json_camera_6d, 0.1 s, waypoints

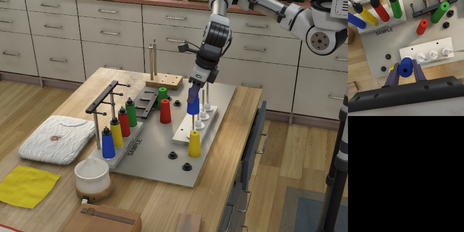R 59 -62 1473, -28 76 58, 32 -50 81, 32. Base. Camera 897, -1 -85 -52
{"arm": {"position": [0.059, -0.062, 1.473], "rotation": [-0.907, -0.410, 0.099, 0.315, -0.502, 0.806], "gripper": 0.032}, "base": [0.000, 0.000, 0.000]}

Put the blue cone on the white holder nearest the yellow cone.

{"arm": {"position": [0.060, -0.018, 1.499], "rotation": [-0.907, -0.410, 0.095, 0.310, -0.497, 0.810], "gripper": 0.028}, "base": [0.000, 0.000, 0.001]}
